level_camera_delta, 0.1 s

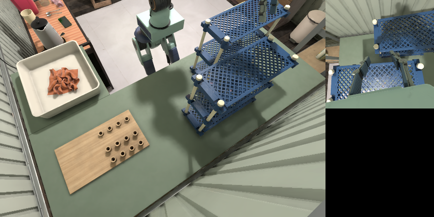R 465 463 667, 33 87 -37, -75 0 -67, 70. Base. Camera 1738, 1 91 41, 100 -1 0

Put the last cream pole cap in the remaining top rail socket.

done
